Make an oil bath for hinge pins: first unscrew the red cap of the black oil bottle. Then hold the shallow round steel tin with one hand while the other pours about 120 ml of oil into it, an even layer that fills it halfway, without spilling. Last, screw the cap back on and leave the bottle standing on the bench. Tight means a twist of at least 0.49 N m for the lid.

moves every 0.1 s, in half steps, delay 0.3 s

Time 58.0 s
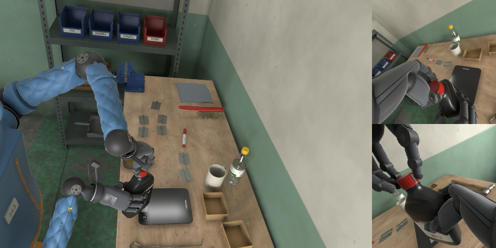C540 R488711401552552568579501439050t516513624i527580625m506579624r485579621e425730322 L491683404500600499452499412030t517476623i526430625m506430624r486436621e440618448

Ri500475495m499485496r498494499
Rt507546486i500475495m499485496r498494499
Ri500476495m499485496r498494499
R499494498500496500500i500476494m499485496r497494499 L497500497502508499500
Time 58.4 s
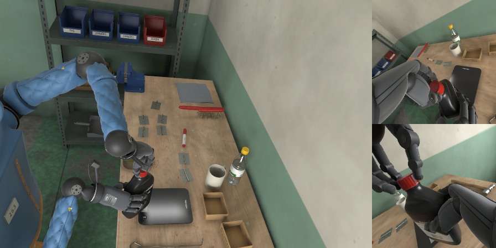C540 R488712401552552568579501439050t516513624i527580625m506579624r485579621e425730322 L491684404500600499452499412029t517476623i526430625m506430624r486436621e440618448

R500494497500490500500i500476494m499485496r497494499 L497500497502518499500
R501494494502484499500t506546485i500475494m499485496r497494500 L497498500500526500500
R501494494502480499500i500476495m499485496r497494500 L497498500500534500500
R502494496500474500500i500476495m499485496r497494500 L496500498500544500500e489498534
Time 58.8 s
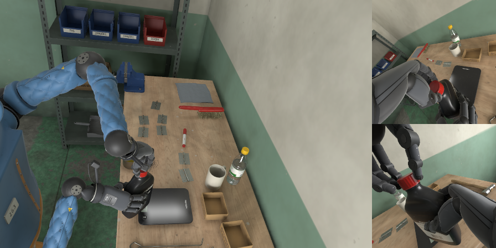C540 R488712401550552569580501440050t517512624i527580625m506579624r485579621e426730320 L491684404500600500449500414029t517476623i526430625m506430624r486436621e440618449

R505494496500470500500i500476495m499485496r497494499 L497500500500552500500
R506494495500468500500i500475495m499485496r497494499e530486445 L497500500500558500500
R506496495500466500500i500476495m499485496r497494499e533482442 L497500500500566500500
R506494495500464500500i500476495m499485496r497494499e530478445 L497500500499570498500
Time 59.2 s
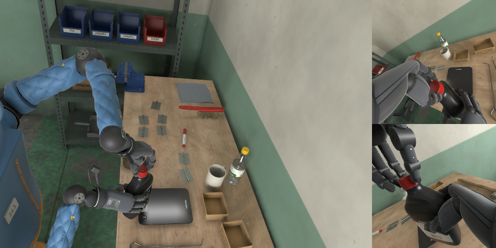C540 R489712401540552576588501453050t517513624i527580624m506579624r485579621e427729314 L491684404500600500430500429029t517476623i526430625m506430624r486436621e438617454

R505494496500464500500i500476495m499485496r497494499e531474446 L494500499499572498500
R505494496500464500500i500475495m499485496r497494499 L494498499500574500500
R506494498500464500500i500476495m499485496r497494499 L496500501500574500500e480530552
R507496497500466500500i500476495m499485496r497494499 L498500501500572500500
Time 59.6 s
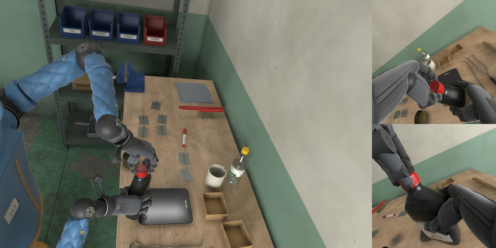C540 R490712401519552583597501477050t517513624i527580624m506579624r485579621e433726302 L491684404500600500404500471029t517476623i526430625m506430624r486436621e434620467

R506496498500466500500i500476495m499485496r497494499 L497500500500572500500
R506496498500466500500i500476495m499485496r497494499 L497500500500572500500
R507494499500466500500i500476495m499485496r497494499 L497498500500572500500
R507496499498466501500i500476495m499485496r497494499 L497500500500572500500t505460483i498528489
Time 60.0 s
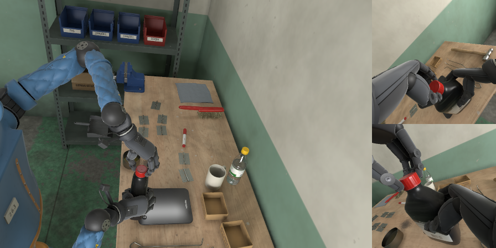C540 R491712401496552586600501504050t516512624i527580624m506579624r485579621e440718292 L491684404500600500404500527029t517476623i526430625m506430624r486436621e429626480

R507496499498466501500i500476495m499485496r497494499 L498500501500572500500
R508496501499464498500i500476495m499485496r497494499 L497500503501572502500
R508496501499464498500i500476495m499485496r497494499 L496500501501574502500e532536476
R507496499498468501500i500476495m499485496r497494500 L497500500501574502500
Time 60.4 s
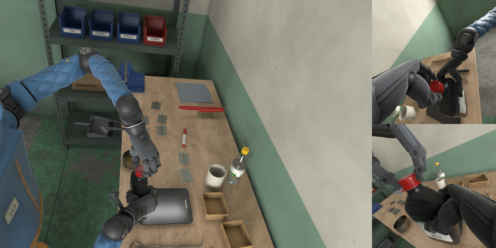C540 R492711401470551581594502534050t516513624i527580624m506579624r485579621e450706286 L491684404500600500437500578029t517476623i526430625m506430624r486436621e430638485

R506498501498470501500i500476495m499485496r497494500 L496500498503572500500
R504498502500472500500i500476495m499485496r497494500 L496500498503570500500
R501496502500474500500i500476495m499485496r497494499 L497498500503566500500
R501498502498478501500i500476495m499485496r497494499 L497498500503560500500e533504445
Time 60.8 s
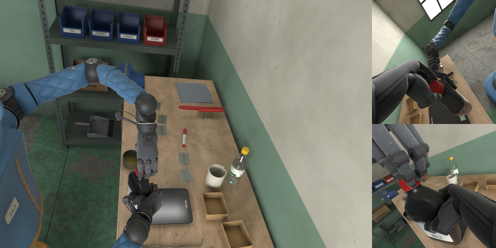C540 R493711401453551572584501554050t516513624i527580624m506579624r485579621e454701288 L491684405500600499482501598029t516476623i526430624m506430624r486436621e435644482

R501498502498482501500i500476495m499485496r497494499 L496500498503554500500
R500496500498486501500t507546485i500476495m499485496r497495500 L496498498502548499500
R497496500498488501500i500476495m499485496r497495500 L496498498502542499500
R497496500498492501500i500476494m499486496r497495500 L496498498503536500500
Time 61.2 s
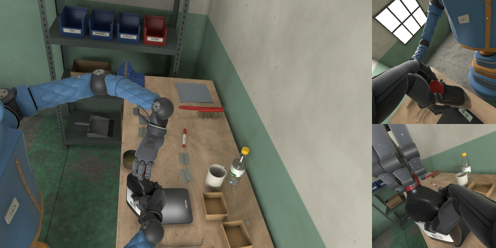C540 R494711402439551560571501571050t517512624i527580624m506579624r485579621e457699297 L491684405500600500536501593030t519477623i526430624m506431624r486436621e444648469

R497496500498494501500t505547485i500476495m499486497r497495500 L494500499503532500500t497459483m500511496
Ri500476495m499486497r497495500 L494500499502528499500
Rt504547485i500476495m499487497r497495500 L494498499502522499500t494458483
Ri500476495m499487497r497495500 L494500499503516500500
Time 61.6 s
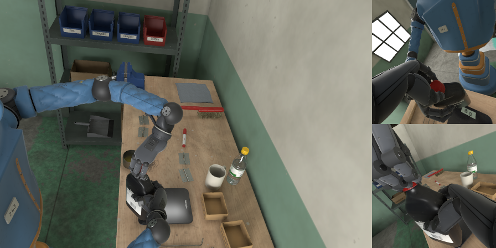C540 R494711402436552557566500575050t519512624i527579624m506578624r485577621e458698299 L491684405500600499561501579029t525477624i526430624m506433623r486436621e447649461

Rt503547485i500476495m499487497r497495499
Ri500476495m499487497r497495499 Lt493458482i498527490
Ri500476495m499487497r497495499
Ri500476495m499487497r497496500 Lt493459483i498526491m500509497
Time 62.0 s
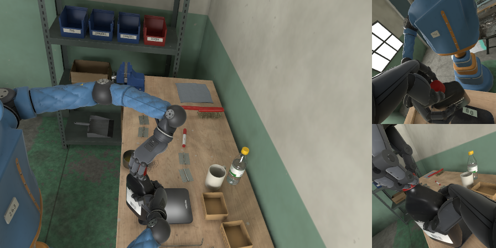C540 R494711402436552557566500575050t519512624i527579624m506578624r485577621e458698299 L491684404500600499570501572029t525477624i526430624m506433623r486436621e448649459

Ri500476495m499487497r497496500 Lt496480495i499513497m500505499
Rt502547485i500476495m499487497r497496500 L496498498t501500500i500501500m500501500
Ri500476495m499487497r497495500 L496496498t500501500i500499500m500499500r500499500
Ri500476495m499487497r497495500 Lt499501500i500498500m500498500r500498500
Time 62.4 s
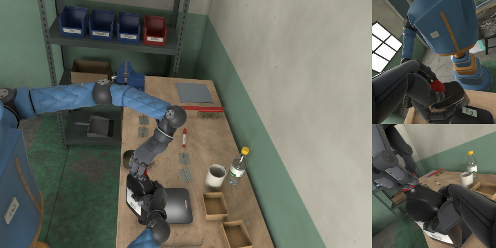C540 R494711402436552557567500575050t519512624i527579624m506578624r485577621e457699299 L491684405500600499570501572029t524478624i526430624m506433624r486436621e448649459

Ri500476495m499486497r497495499 L496496501t498501500i500498500m500496500r500497500
Ri500476495m499486497r497494499 L496494501t499503500i500498500m500495500r500496500
Ri500476495m499486497r497494499 L496486501t496509499i501492499m500489500r499488500
Rt505546485i500476495m499486497r497494499 L497476500t494512499i501485499m500482500r499484500
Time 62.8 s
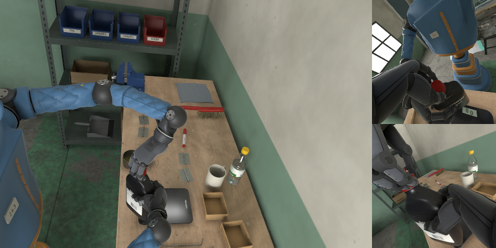C540 R494711402435552556566501575050t517512624i527579624m506579624r485578621e458698299 L491684404500600500571500571033t526480624i526427625m506433624r486435621e448649458

Ri500476495m499485496r497494499e503500503 L493462503t494514500i502483500m500482501r498480500e499476493
Ri500476495m499485496r497494499 L486448511t495512500i501486500m500486500r499484500
R498496507500504500500t506546485i500476495m499485496r497494499 L471450528i501494500m500493500r499489500
R501496520500508500500i500476495m499485496r497494499 L453462546i500499500m500497500
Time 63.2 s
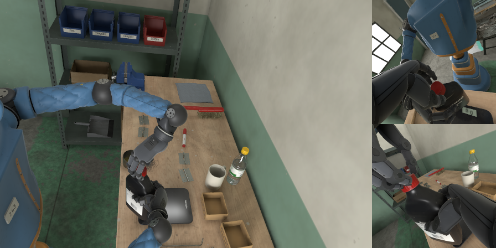C540 R494711402435552555565501576050t515512624i527579624m506579624r485579621e458698299 L491681405500600500571500570055t521489623i527416624m506418624r485421621e448645458

R502500537501512502500i500476495m499485496r497494499 L440474562
R505500550503516500500i500476495m499485496r497494499e505498525 L433482570e456500579
R506500562503522500500i500476495m499485496r497494499 L432488568e449498577
R510500569501526502500t507546485i500476495m499485496r497494499 L432490568
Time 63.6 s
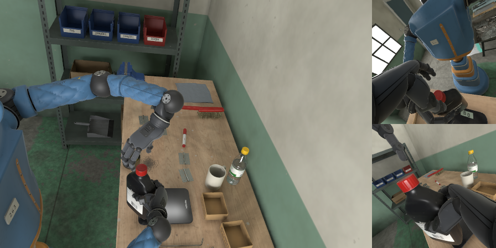C540 R494711403436552557567502574050t516512624i527579624m506579624r485579621e458698300 L485672411500600500571500570074t517499624i528407624m506408624r483408622e445643465

R507502579501528502500i500476495m499485497r497494500 L435490566
R509502588503532500500i500476495m499485497r497494500 L438490560
R509502591504534502500i500476495m499486497r497494500 L444492555
R509502588504532502500i500476495m499485496r497494499 L451492548
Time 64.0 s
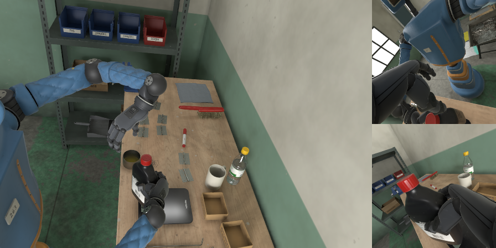C540 R497713417445550567578502563050t516512624i527579624m506579624r485579621e459698307 L471669426500600500571500570075t517499623i528408625m506407624r483408622e433643483

R510504582503530500500i500476495m499485496r497494499e488484577 L457492540e463500530
R508508573503528500500i500476495m499485496r497494499e486480575 L464494532
R505516557503522500500i500476495m499485496r497494499e483488565 L469494525
R504532540503518500500i500476495m499485496r497494499e483498555 L475496520
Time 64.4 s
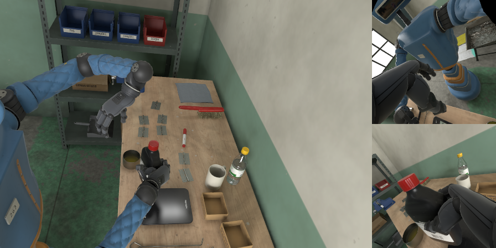C540 R501714440464548580592502540050t517512624i527580624m506579624r485579621e458696325 L458668441500600500571500570075t517499623i528408625m506407624r483408622e420645497

R502538524500512500500i500476495m499486496r497494499e486498540 L486494511
R499536508500506500500i500476495m499486497r497494499e493496523
R500528500i500476495m499486497r497494499e497496515 L497496497
R497522497i500476495m499486497r497494499e497496513
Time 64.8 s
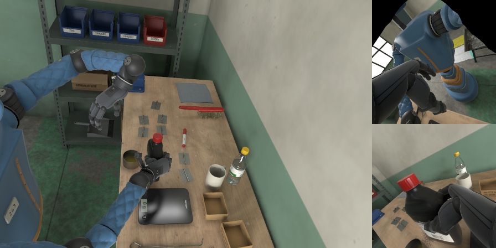C540 R503720453476546585597501526050t517512624i527580624m506579624r485579621e455695336 L452667447500600500571500570075t517499623i528408625m506407624r483408622e415645500

R495512497i500476495m499486496r497494499e499496508
Ri500476495m499486496r497494499 L496498498
Ri500476495m499486497r497495499
Ri500476495m499486497r497495499
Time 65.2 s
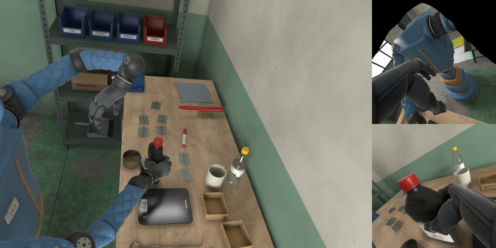C540 R503727454478546586597501524050t517512624i527580624m506579624r485579621e454694338 L452667447500600500571500570075t517499623i528408625m506407624r483408622e415645500

Ri500476495m499486497r497495500
Rt505546485i500476495m499486497r497495500
Ri500476495m499486497r497495500
Ri500476495m499486497r497494499 L499496496
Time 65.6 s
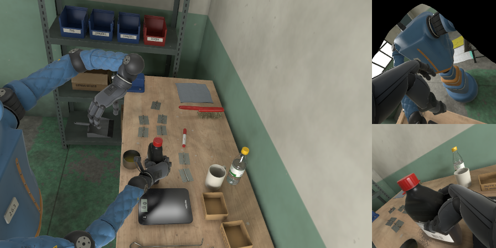C540 R503727454478546586597501524050t517512624i527580624m506579624r485579621e454694338 L452667447500600500571500570075t517499623i528408625m506407624r483408622e414645500

Ri500476495m499486497r497494499
Ri500476495m499486497r497494499
Ri500476495m499486497r497494499
Rt504546485i500476495m499486497r497495499
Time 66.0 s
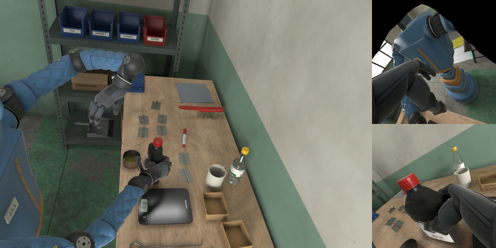C540 R503727454478546586597501524050t517512624i527580624m506579624r485579621e454694338 L452667447500600500571500570075t517499623i528408625m506407624r483408622e415645500

R496502495t503534492i500482497m499490498r499496500
Rt501510500i500495500m500497500r499499500
Rt500499500i500501500m500501500r500501500 L497498497
R498502494t500499500i500501500r500501500
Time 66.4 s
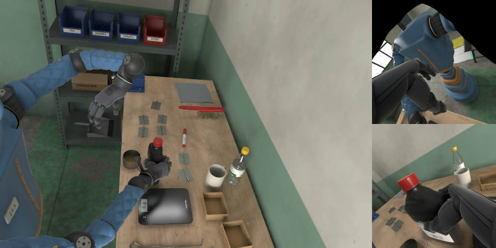C540 R503727454478546586597501524050t517512624i527580624m506579624r485579621e454694338 L452667447500600500571500570075t517499623i528408625m506407624r483408622e415645500

R497500493t500499500i500502500m500502500r500502500
Rt500499500i500503500m500503500r500503500
R500498490t500495499i501506500m500506500r499506500
R501496479t500490499i501511500m500511500r499511500
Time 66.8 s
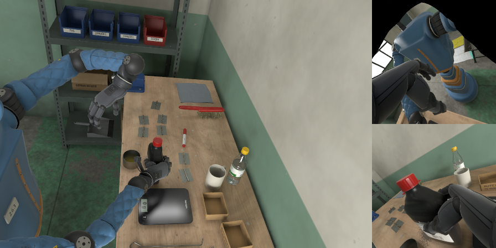C540 R503727454478546586597501524055t518509624i527581625m506581624r484580621e455694338 L452667447500600500571500570075t517499623i528408625m506407624r483408622e415645500

R504494466t499486499i501515500m500515500r499515500e518492468
R508492450t499486500i501513501m500517500r499516500
R512486436t500493500m500511500r499510500
R515480426i500503500m500504500r500504500
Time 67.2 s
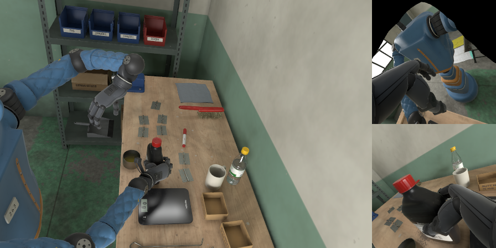C540 R504727452478546586597502524065t517505623i527587625m506586624r484586621e455695336 L452667447500600500571500570075t517499623i528408625m506407624r483408622e415645500

R515474423i500499500m500499500
R513470430
R511468440
R508468450i500504498
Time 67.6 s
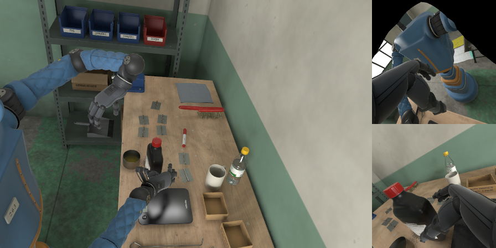C540 R507725439478546586597501524092t517493623i528601625m506602625r483600621e460694322 L452667447500600500571500570075t517499623i528408625m506407624r483408622e415645500

R507470458
R504474466
R503480475
R500490484
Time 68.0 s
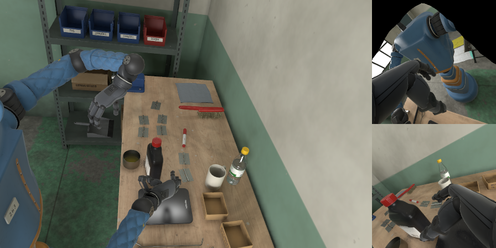C540 R511718424478546586597502524088t517493623i528596627m506600625r483600621e463689306 L452667447500600500571500570075t517499623i528408625m506407624r483408622e415645500

hold
hold
hold
hold
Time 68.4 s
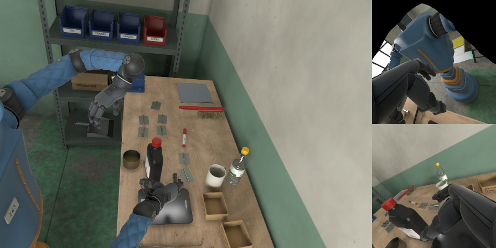C540 R512715420478546586597502524088t517493623i528596626m506600625r483600621e464687303 L452667447500600500571500570075t517499623i528408625m506407624r483408622e415645500

hold
R496496498
hold
hold
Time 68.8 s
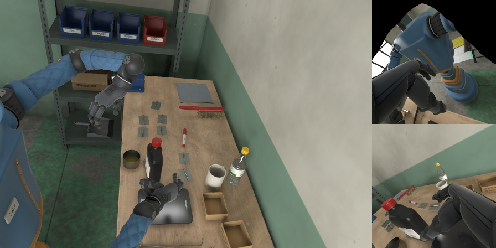C540 R512715420478546586597502524088t517493623i528596626m506600625r483600621e464687303 L452667447500600500571500570075t517499623i528408625m506407624r483408622e415645500

hold
hold
hold
hold
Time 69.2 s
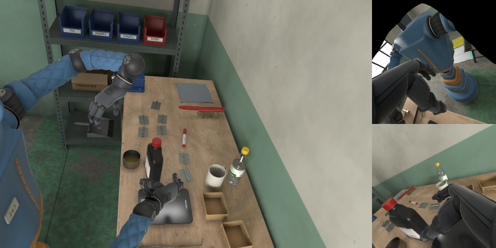C540 R512715420478546586597502524088t517493623i528596626m506600625r483600621e464687303 L452667447500600500571500570075t517499623i528408625m506407624r483408622e415645500

hold
hold
hold
hold
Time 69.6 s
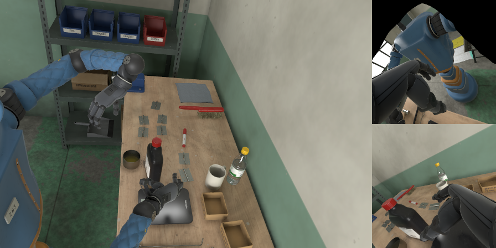C540 R512715420478546586597502524088t517493623i528596626m506600625r483600621e464687303 L452667447500600500571500570075t517499623i528408625m506407624r483408622e415645500

hold
hold
hold
hold
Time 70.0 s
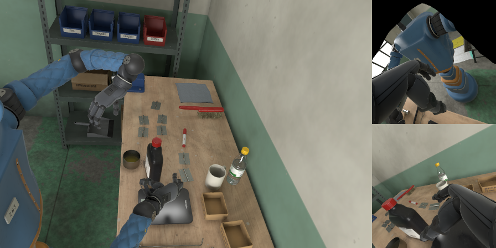C540 R512715420478546586597502524088t517493623i528596626m506600625r483600621e464687303 L452667447500600500571500570075t517499623i528408625m506407624r483408622e415645500

hold
hold
hold
hold
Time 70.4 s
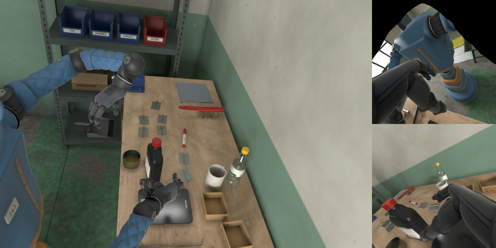C540 R512715420478546586597502524088t517493623i528596626m506600625r483600621e464687303 L452667447500600500571500570075t517499623i528408625m506407624r483408622e415645500

done
